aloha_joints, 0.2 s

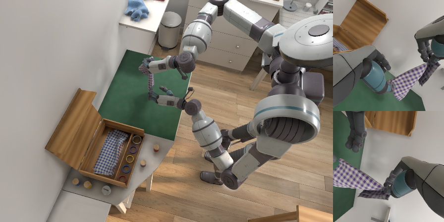R joints 103 40 -101 124 13 -85 28, 708 -102 309, 62 -60 -51, 70 71 1, 0, tips 21 47 154, 30 64 155, 6 61 155. L joints 16 14 -33 124 -31 -49 111, 629 -18 186, 67 -65 -36, -72 -68 -12, 45, tips 21 -25 153, 29 -90 155, 6 -91 155. Torso joints 521. Base. Camera 440 741 1328, 7 -49 -87, -95 -29 9
[0.282, 0.242, -0.568, 2.159, -0.547, -0.857, 1.945, 0.38, 0.021, -0.025, 0.153, 0.029, -0.090, 0.155, 0.006, -0.091, 0.155, 1.803, 0.694, -1.765, 2.172, 0.225, -1.485, 0.494, 0.00, 0.021, 0.047, 0.154, 0.030, 0.064, 0.155, 0.006, 0.061, 0.155, 0.521, 0.000, 0.000, 0.000]

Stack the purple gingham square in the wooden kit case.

[0.283, 0.221, -0.565, 2.105, -0.595, -0.775, 1.982, 0.38, 0.022, -0.025, 0.153, 0.029, -0.090, 0.155, 0.005, -0.090, 0.154, 1.802, 0.694, -1.766, 2.172, 0.224, -1.485, 0.495, 0.00, 0.022, 0.060, 0.150, 0.029, 0.054, 0.152, 0.006, 0.058, 0.153, 0.521, 0.000, 0.000, 0.000]
